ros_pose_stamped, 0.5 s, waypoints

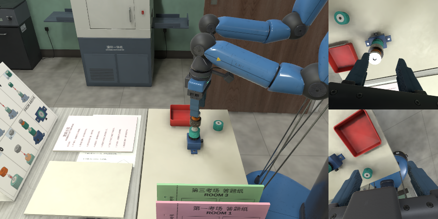R 482 -56 171, 0 0 -100, 0 -100 0, 94. L 460 172 189, -1 0 -100, 12 99 0, 54. Base. Camera 343 928 746, 24 -77 -60, -95 -30 0
right_pose: {position: {x: 0.4825, y: -0.0559, z: 0.1714}, orientation: {x: 1.000, y: 0.000, z: 0.000, w: 0.000}}
right_gripper: {position: 0.0940}
left_pose: {position: {x: 0.4600, y: 0.1716, z: 0.1891}, orientation: {x: -0.061, y: -0.998, z: -0.002, w: 0.003}}
left_gripper: {position: 0.0540}
base: {forward: 0.0000, left: 0.0000, turn_left: 0.000}

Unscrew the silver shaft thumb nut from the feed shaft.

right_pose: {position: {x: 0.4827, y: -0.0559, z: 0.1714}, orientation: {x: 1.000, y: 0.000, z: 0.001, w: -0.001}}
left_pose: {position: {x: 0.4679, y: 0.1531, z: 0.1791}, orientation: {x: -0.061, y: -0.998, z: 0.002, w: 0.001}}
base: {forward: 0.0000, left: 0.0004, turn_left: 0.000}
